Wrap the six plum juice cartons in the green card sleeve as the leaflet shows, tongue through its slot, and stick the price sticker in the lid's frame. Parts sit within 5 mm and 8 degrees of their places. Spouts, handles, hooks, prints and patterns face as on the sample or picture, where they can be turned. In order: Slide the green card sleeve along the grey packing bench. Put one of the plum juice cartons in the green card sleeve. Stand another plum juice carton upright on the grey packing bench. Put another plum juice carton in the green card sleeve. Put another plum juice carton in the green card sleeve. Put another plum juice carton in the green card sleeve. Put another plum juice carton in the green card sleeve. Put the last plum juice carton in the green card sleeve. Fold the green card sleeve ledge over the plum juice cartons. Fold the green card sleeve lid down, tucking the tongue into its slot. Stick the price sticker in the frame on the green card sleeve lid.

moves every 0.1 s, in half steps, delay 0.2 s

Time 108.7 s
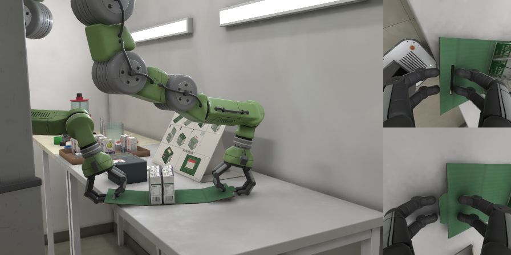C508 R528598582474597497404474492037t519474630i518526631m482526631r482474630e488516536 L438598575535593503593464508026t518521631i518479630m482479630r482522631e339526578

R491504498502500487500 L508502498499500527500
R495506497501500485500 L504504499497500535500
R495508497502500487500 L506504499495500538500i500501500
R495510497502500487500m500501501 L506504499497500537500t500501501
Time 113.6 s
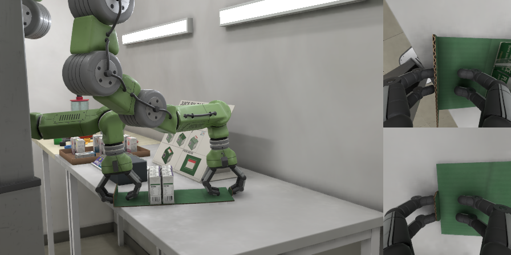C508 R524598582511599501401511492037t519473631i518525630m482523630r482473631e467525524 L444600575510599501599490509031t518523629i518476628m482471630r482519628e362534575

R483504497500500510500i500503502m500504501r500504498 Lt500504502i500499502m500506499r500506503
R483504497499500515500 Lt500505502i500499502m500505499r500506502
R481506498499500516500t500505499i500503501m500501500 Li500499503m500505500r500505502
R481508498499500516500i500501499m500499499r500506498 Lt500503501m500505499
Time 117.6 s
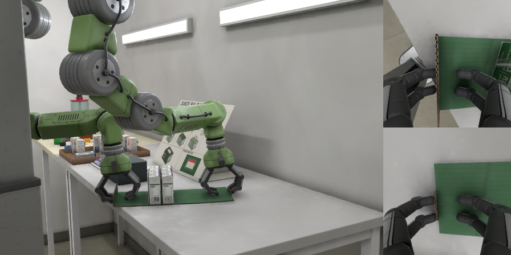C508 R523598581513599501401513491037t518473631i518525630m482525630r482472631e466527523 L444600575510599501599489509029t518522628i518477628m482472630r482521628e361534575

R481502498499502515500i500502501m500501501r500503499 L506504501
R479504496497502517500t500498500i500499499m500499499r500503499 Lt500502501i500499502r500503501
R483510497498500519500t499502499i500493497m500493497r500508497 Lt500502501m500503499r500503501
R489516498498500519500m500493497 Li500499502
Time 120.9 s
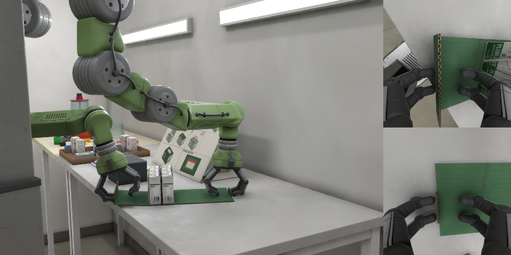C508 R524600581492600500401492491040t518472630i518528630m482528630r482472630e475523529 L446598575528596502596472508041t518529631i518471631m482471630r482528630e352532576

Rm500501501 L518456501501500482500i500502500m500502501
Ri500502501 L523456502502500477500
L529458501503500473500i500503499m500503500e478500504
Rm500502501 L531462500503500473500e480502504
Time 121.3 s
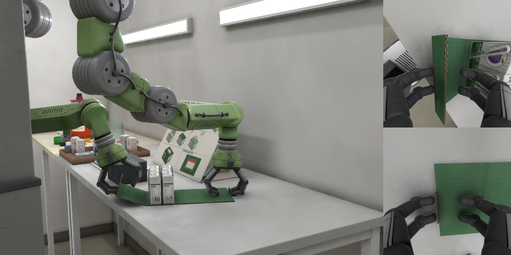C508 R524600581494600500401494492039t518472630i518527630m482528630r482472630e474523528 L448590575537593503593463508043t518529631i518470631m482469631r482528630e349531576

Ri500503501e500498500 L535466501503500473500i500504499m500504499e486502503
Rr500499501 L539470503503500473500e492500502
Ri500503502r500499502 L543474502502500477500i500503500m500503500e502504498
Rm500502502 L543478502501500482500e509508496
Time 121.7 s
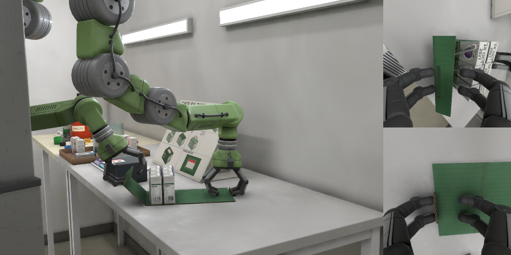C508 R524600582494600500401494492040t518472630i518528630m482528630r482472630e474523528 L454582576553584505584446507042t518529631i518471630m482471631r482528630e344531577

L542484504501500485500m500502500e518510497
Rr500498502 L537490503502500489500e522512496
Rt501499501 L535494501m500501500
Rm500502501 L531496502499500496500
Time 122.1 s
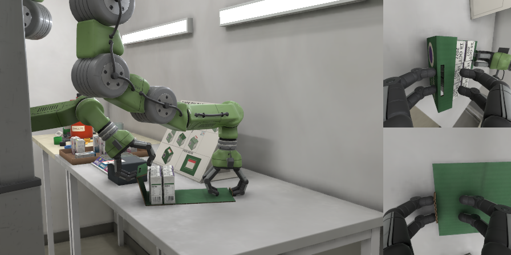C508 R524600582494600500401494492041t518471630i518529630m482528631r482472631e474523528 L462577576564577505577436507040t518529631i518473630m482472631r482528630e346532577

R497508496498500502500r500498501 L506498501i500500501
R497508496499500504500 L473502497m500501500
R497502496499500515500 L458504496
R497496496497500525500r500497501 L463506497i500499500
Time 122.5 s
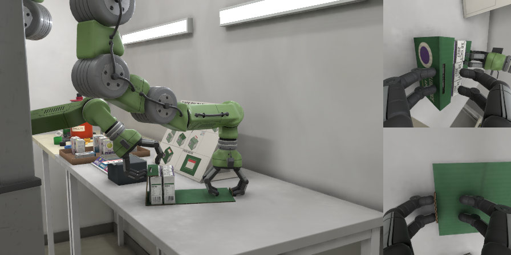C508 R524600582493600500401493492042t519471631i518529631m482529631r482472631e474523528 L468576577567574505574433506040t518529631i518473630m482472631r482528630e350534576

R495496497497500527500m500500499 L477504498m500500499
R493494497498500523500i500499499m500499499 L487502498
R489492496499500515500t499502500i500501500m500497499r500502500 L491500498m500500499
R485488497t499505499i500496499m500493498r500507498 L493500497
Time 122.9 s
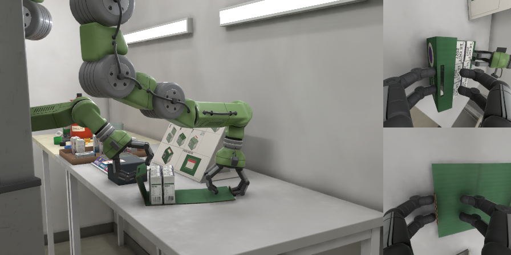C508 R523598581480598498402480492044t519471631i518530632m482530631r482470631e480520532 L461577576567574505574433506041t518529631i518472631m482472631r482528630e343531577

R483476497501500504500t499507497i500493498m500490497r500511496 L491500498
R485468499i500494498m500493498r500508497 L491500498
R491476498t500503499i500497498m500497499r500505499 L493500497m500500501
Rt500501501i500500499m500500501r500502501
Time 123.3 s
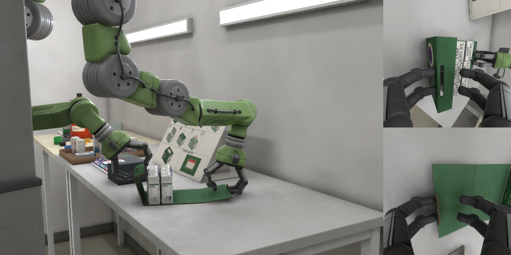C508 R521596581474596498404473492038t518474630i518528631m482524629r482474630e481519532 L460577576567574505574433506041t518529631i518472631m482472630r482528630e341530578

Ri500502500m500502501r500501501 Lm500499501
hold
R498498498i500501501m500501501
Ri500501501r499501500 L498498498
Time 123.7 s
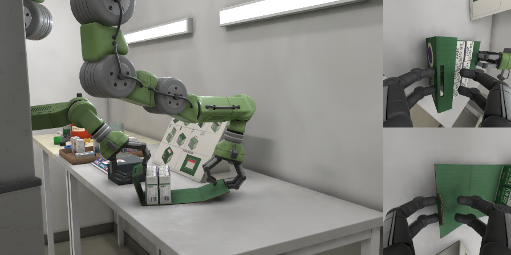C508 R521593581473596498404473492033t518476630i518525629m482521629r482476630e481518532 L459577576567574505574433506041t518529631i518472631m482472631r482528630e340530578

R487486498500500498500r499501500 L483490497
R477472498501500496500 L465482497t500498500m500502500r500499501
R471464497500500492500 L455478497498496500500t500492500m500508500r500493501
R471464495500500492500 L455480497492490500500t500488500m500512500r500488501
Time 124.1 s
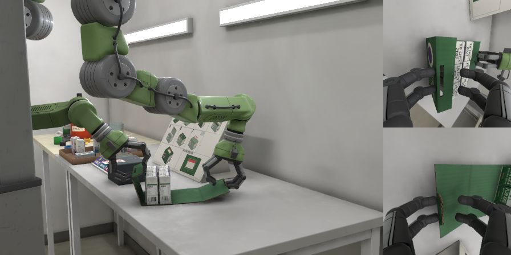C508 R520592581473596498404473492034t518476630i518526630m482522630r482476630e480518531 L459577576567574505574433506041t518529631i518471631m482471631r482528630e339529578

R469466496501500494500m500501500 L460488495475472499500t500490500m500500499r500488500
R471466497501500494500 L469498496459452498500t500493500r500494500
R471466497499500494500t500501500 L475506497449440498500t500504499i500502499m500502499r500499499
R469468498499500494500 L477506496447436498500t500505498i500506498m500510498r500497497
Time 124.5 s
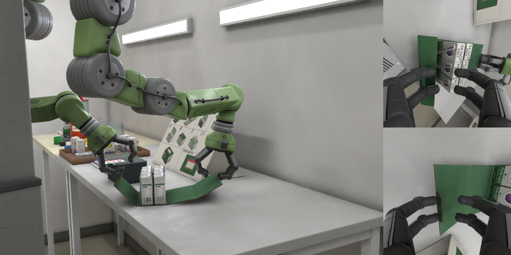C508 R514584580479598499403479492034t518476630i518526630m482523630r482476630e473517527 L449573575567574506572434519031t518518631i518471631m482479631r482519631e331523581

R469468496501500494500 L475506497445434498500t500502500i500504500m500503501r500497500
R467468496501500494500 L473506497445434498500t500497501i500508501m500504501
R464468495t500498500i500499500m500502500r500498500 L473506495445434498500t500496501i500510501m500504501r500499501
R464472495500500498500t500495500i500502500m500505500r500494500 L473506495445436498500t500497500i500505500
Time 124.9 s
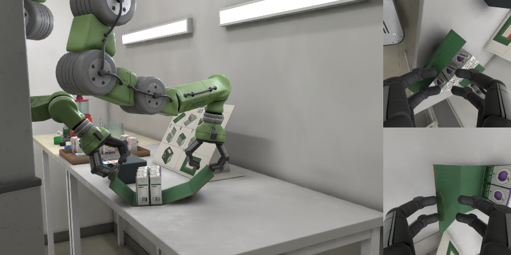C508 R508578580484599499402484492034t518476631i518526630m482523630r482477630e467516523 L444574575565576507550451571029t518521630i518475630m482482630r482515629e328521585

R467474496 L475510497449440498500t500497500i500505500
R465474497 L475516497455446500500t500499498i500503498m500503498r500496498
R464474495r500499500 L475528497470464504500t500501500i500501500m500501500r500501500
R464476495 L477542496485482505500t500500499i500502499m500502499r500498499
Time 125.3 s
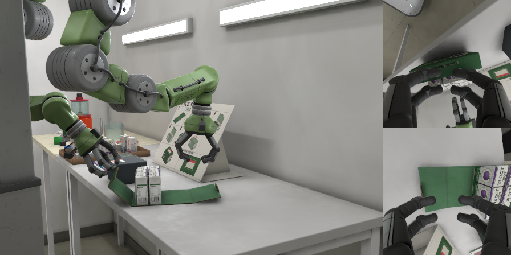C508 R501572579486599499401486492037t518474630i518527630m482526630r482474630e462515519 L439575575563577506514481597018t518517631i518482631m482485631r482514631e324519589

R462478495498500502500 L481550498495494505500t500496499i500506498m500506498r500495498
R461480497499500504500e490510492 L489550498499500506500t500499500i500501500m500501500r500500501e500502502
R461482497499500506500 L504546499t500499501i500500501m500498501r500502501
R460482495 L516542499
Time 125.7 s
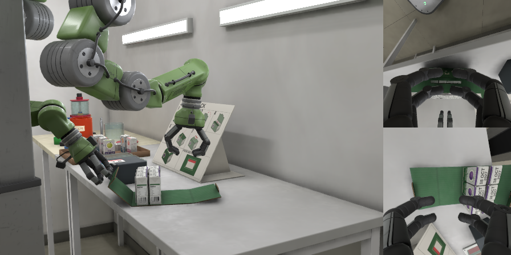C508 R494567579486599499401486492041t518472630i518528630m482528630r482472630e458513516 L434583574560580505492500600015t518516630i518485630m482487630r482513630e323518591

R462486493499500506500 L524526499499500496500m500496502r500504502
R462490495500500508500 L529506501500500490500m500496502r500504502
R462492495500500510500 L529492501502500487500
R463492497500500510500 L529486501502500487500m500497502r500503502
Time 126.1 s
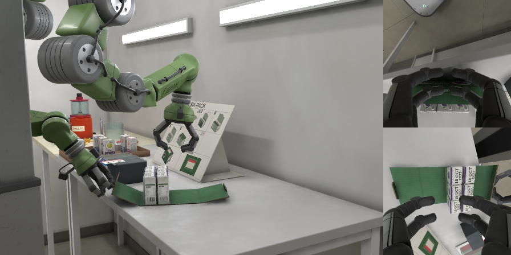C508 R484562578483599499402483492041t518472630i518528630m482528630r482472630e456514514 L436592574560580505492500600012t518514631i518486630m482487630r482513630e326522587

R463494497500500510500 L529484501500500490500
R462498495498500513500 L529484501500500492500r500502501
R462500495499500515500 L531482500501500494500
R465502497499498515500 L531484502501500496500
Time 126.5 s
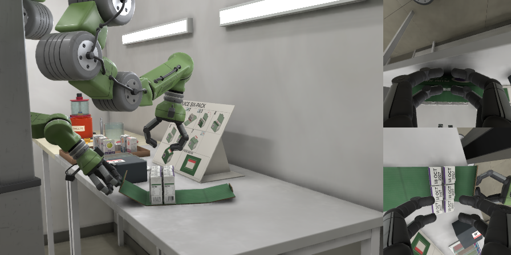C508 R476561577476597498403476493041t518472630i518528630m482528630r482472630e454514512 L442590575566575505492500600012t518514631i518486630m482485631r482515631e327523585

R467510496499498516500 L531488502m500499501
R469518496499500516500 L531490502
R473524497499502515500 L533492502
R479528498500500508500 L533494502
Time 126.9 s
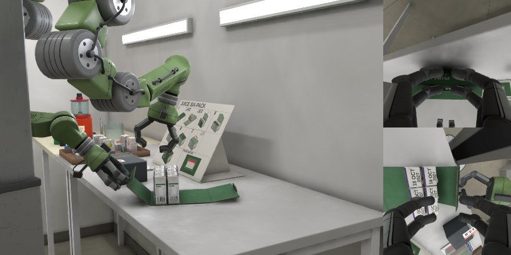C508 R467562577466594497406466492041t518472630i518528630m482528630r482472630e453514511 L448586575569572506492500600012t518514631i518486630m482485631r482515631e330526582

R487522498501500504500 L522496500500500500500
L510498500r500500501
Lr500499500e500514502
Lm500500501e499512504
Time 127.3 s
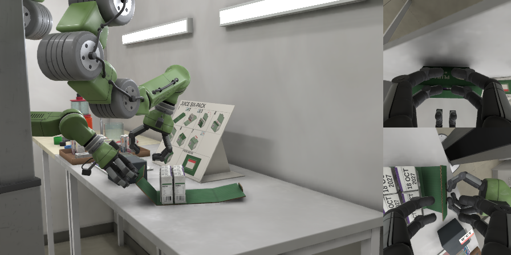C508 R463566576460592497409460492041t518472630i518528630m482528630r482472630e453518510 L454585576569572505492500600012t518514631i518486630m482485631r482516631e335529579

Lm500501500e499510504
hold
hold
hold
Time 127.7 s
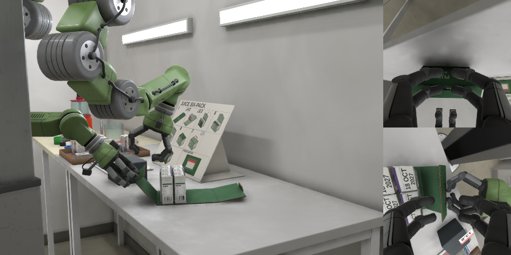C508 R462567576460591497409460493041t518472630i518528630m482528630r482472630e453518510 L454585576569572505492500600012t518514631i518486630m482485631r482515631e335530579

Lr500499499
R504500499
R537502501500500498500 L496500499500500502500
R580502505501500494500 L489500498501500504500
R607502508500500492500 L485500497499500504500
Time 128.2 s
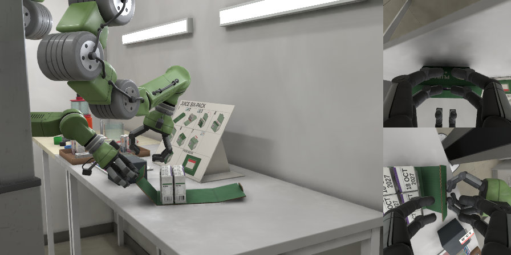C508 R463567576460591497409460493041t518472630i518528630m482528630r482472630e453518510 L454585576569572505492500600012t518514631i518486630m482485631r482514630e335530579

R613504507500500492500 L483500497499500504500
R613504507500500492500 L482500499499500506500
R613504507500500490500 L483498497501500506500
R611504507500502490500 L483500497501500504500
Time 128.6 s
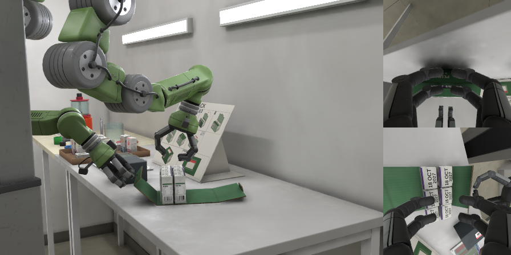C508 R482568578463593497407463493041t518472630i518528630m482528630r482472630e460515518 L451585575567574505492500600012t518514631i518486630m482485631r482514630e333528580

R607508506500502490500 L483502497499500504500
R601520505502500491500 L485504499499500504500
R595532504502500491500 L489506496499502504500
R587546506500500492500 L491510496501502504500
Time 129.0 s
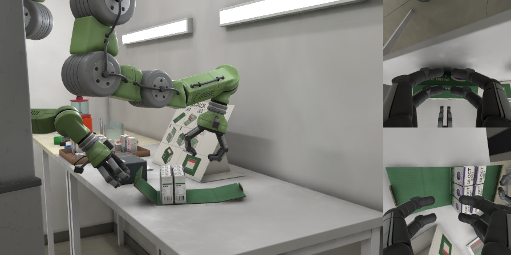C508 R509570580469595497405469493041t518472630i518528630m482528630r482472630e472513526 L447585575564577505492500600012t518514631i518486630m482485631r482514630e331527581

R580554505 L491512498501500504500
R572558504501500494500 L494514499499500504500
R564556504 L496516499499500504500
R541556502 L495516497
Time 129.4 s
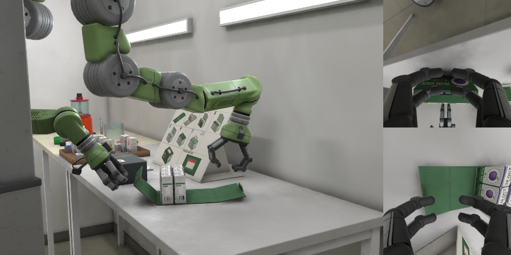C508 R527580581472596497404471493041t518472630i518528630m482528630r482472630e484514533 L445588575562579505493500600012t518514631i518486630m482485631r482514630e331527581

R518554501 L495516497500500502500
R502554500 L496516499501500504500
R498550498 L496514499501500504500
R498536498502500498500 L495510497
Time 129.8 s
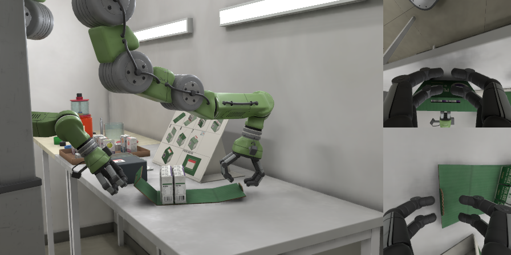C508 R535592582473596497404473493041t518472630i518528630m482528630r482472630e492516536 L445591575560580504493500600012t518514631i518486630m482485631r482514630e332527581

hold
hold
hold
hold
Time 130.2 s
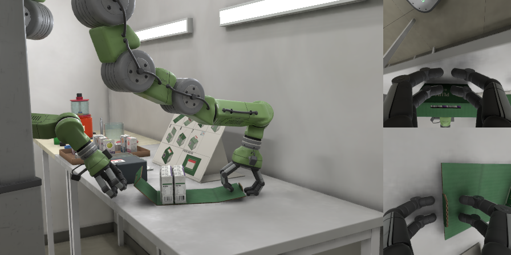C508 R535598582474596498404474493041t518472630i518528630m482528630r482472630e492518537 L444593575559581505493500600012t518514631i518486630m482485631r482514630e332528581

hold
hold
R498498498
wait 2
R489500498 L508498498
R483502495 L516496499
R481502496 L522496500
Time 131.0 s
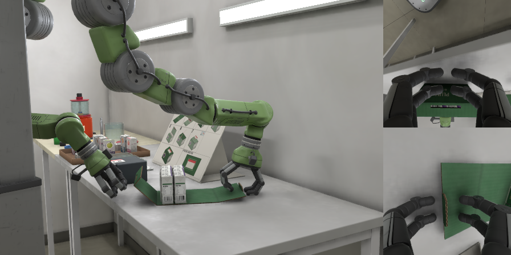C508 R534598582474596498404474493041t518472630i518528630m482528630r482472630e492518537 L444593575559581505492500600012t518514631i518486630m482485631r482514630e332528581

R481500498 L522498500
R481500498 L520498500
R483500497 L522496500
R483500497 L522496500
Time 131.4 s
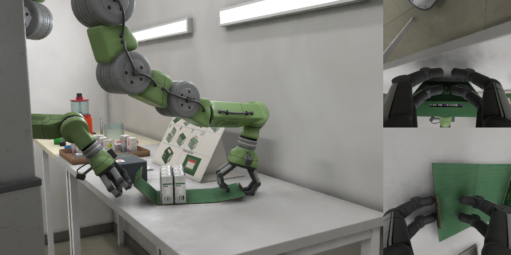C508 R531598581474597498404474493041t518472630i518528630m482528630r482472630e489520535 L448593575559581505493500600012t518514631i518486630m482485631r482514630e336530579

R483498497 L520496500
R487486498 L512496500
R494470499500500502500t501500500e498484498 L506496499500500498500e504504499
R492460500500500500500
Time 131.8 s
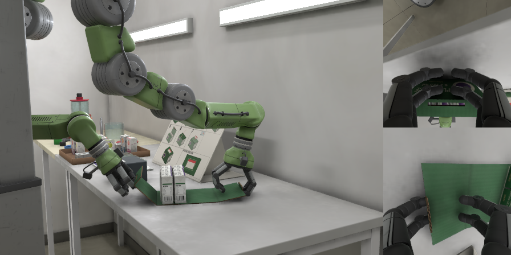C508 R528598581474597498404474493041t518472630i518528630m482528630r482472630e486522534 L453592575559581505492500600012t518514631i518486630m482485631r482514630e340533578

R487456498501500496500 L504496499499500496500
R481456498500500492500 L504496499m500500499
R479456496500500492500t499500500 L502496498502500498500
R475458497500500492500 L502496498502500498500
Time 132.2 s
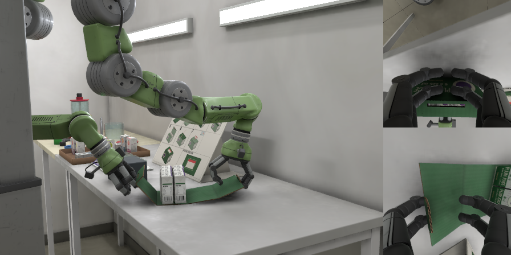C508 R526591581475597499403475493041t519471630i518528630m482528630r482471630e483520532 L455592576560580504493500600012t518514631i518486630m482485631r482514630e340533578

R473460497500500492500 L502496500
R471462497500500492500 L504496499499500496500
R469462496499500494500t500501500r500501500 L504496497
R467464496499500496500 L502496500502500498500
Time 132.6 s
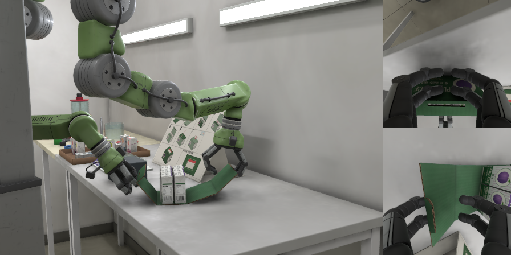C508 R521582580482598499402482493042t518471631i518528630m482528630r482471631e476519528 L455591576561579505493500600012t518514631i518486630m482486630r482514630e341533578

R467466496500500498500 L502494500502500498500m500500501
R467468496500500498500 L504496499499500496500
R467470498r500502500 L504496497r500500501
R479480498
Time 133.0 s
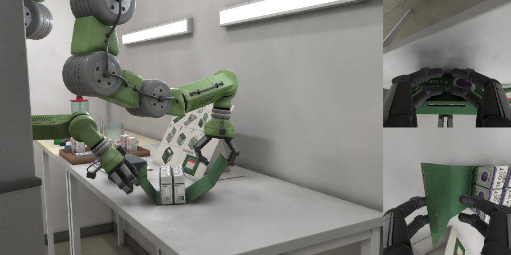C508 R516575580486599499401486493042t518471631i518528630m482528630r482471631e470518525 L456590576563578505493500600012t518514631i518486630m482486630r482514630e341533578

R491492498t501501500
L500500500502500500500
hold
hold
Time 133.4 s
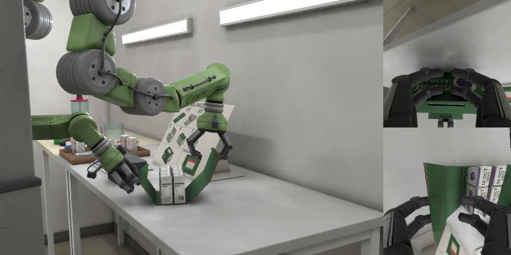C508 R511570580487599499401487493041t518471631i518528630m482528630r482471631e468517524 L457590575564577504493500600012t518514631i518486630m482486631r482514631e341533578

L498498498
R494496499 Lr500500499
R477486496t500501499 L502496498500500498500
R460476495 L504494499499500496500
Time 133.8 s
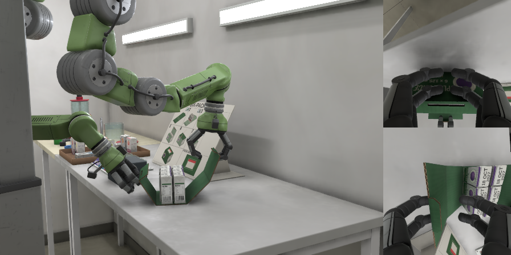C508 R511570580486599499401486493041t519471631i518528630m482528630r482472631e468517524 L457590576564577505493500600012t518514631i518486630m482486631r482514631e341533578

R450472495500500502500 L504494499501500496500
R448474496501500504500 L502494500501500496500m500500499r500501500
R448476494499500506500t499501500 L504492499501500496500
R450478495499500506500r500501499 L506492499499500496500
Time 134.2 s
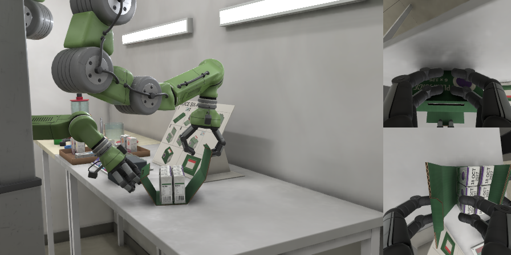C508 R504567579486599499401486493041t519472630i518528630m482528630r482472631e464516521 L458589576565576505493500600012t518514631i518486630m482486631r482514630e340533578

R452484495500500508500 L506492499499500496500r500500501
R452488495498500511500 L506492499501500496500
R454490495498500511500 L508494500501500496500
R455492497500500512500 L510494500
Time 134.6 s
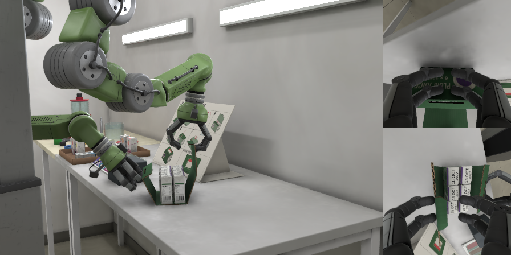C508 R494562578482598499402482493040t518472630i518528630m482528630r482472630e460514518 L459588576567574505493500600012t518514631i518486630m482486630r482515630e340533578

R455496497499500515500t500501500r500499500 L510494500
R454500495499500516500t501500500 L510494500
R456508496499500518500t500499500 L512494500r500500499
R460516495499500518500 L514494499
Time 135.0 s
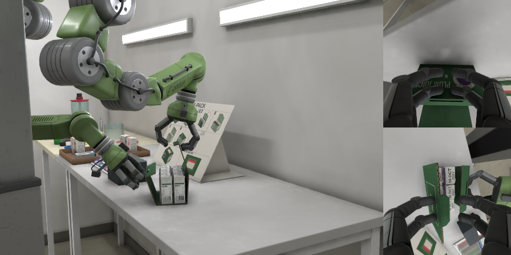C508 R484561578473596498404473493040t518472631i518528630m482528630r482472630e458513516 L461586576569572505493500600012t518514631i518486630m482486630r482515631e341534577

R467528496499498516500 L514494499
R473534497498500513500t500501501r500500501 L512494500
R483524497 L508496500500500498500
Lm500500501
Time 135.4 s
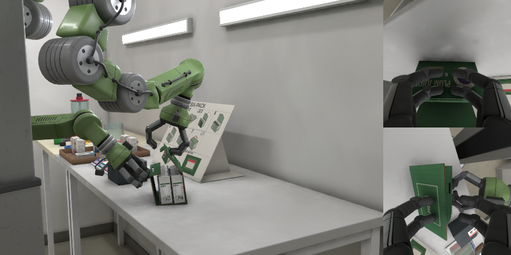C508 R475564577462592497408462493041t518471630i518528630m482528630r482472630e457515515 L464585576569572505493500600012t518514631i518486630m482486630r482515630e344535577

hold
Rr500499501
Rt500499500 L498500498
R500508498r500498501 L493502497
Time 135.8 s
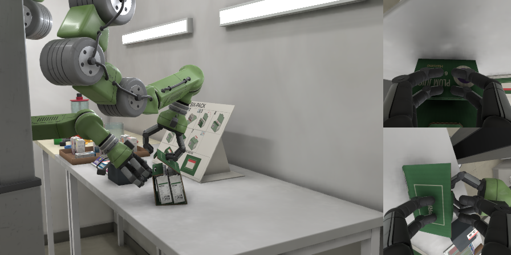C508 R473566577459591497409459493040t518472630i518528630m482528630r482472630e457517515 L465585576569572505493500600012t518514631i518486630m482486630r482514630e345535577

R498512498 L487502498
R495514497t500499501r500498502 L485504499
R495514497r500497502 L485504499m500499500
hold
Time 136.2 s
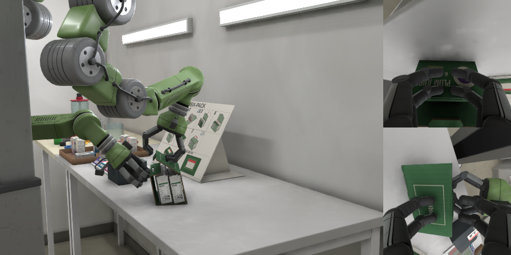C508 R473568577459591497409459493040t518472630i518528630m482528630r482473630e457518515 L464585576569572505493500600012t518514631i518486630m482486631r482514630e343535577

Rt500499501r500497502 L498500498
R502504500
Rr500497502 Lm500499501
hold
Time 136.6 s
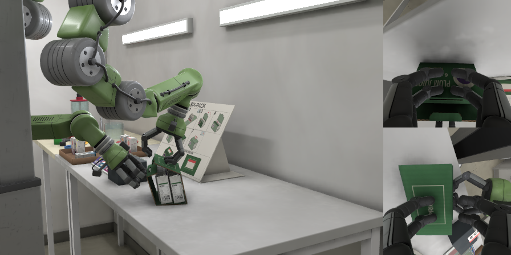C508 R472569577459591497409459494041t518472631i518528630m482528630r482472630e456519514 L462586576569572505493500600012t518514631i518486630m482486630r482514630e342534577

R502502498r500496502
hold
hold
L502502500
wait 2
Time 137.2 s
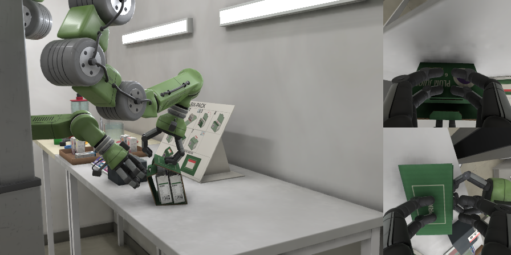C508 R472569577459591497409459494041t518471631i518528630m482528630r482472631e456519514 L462586576569572505493500600012t518514631i518486630m482486631r482514630e342534577

Rt501499500
hold
R504502497 L502498500
R508502498 L506498499
R512502500 L508498500m500499500
R514502499t499500500r500496502 L508498500
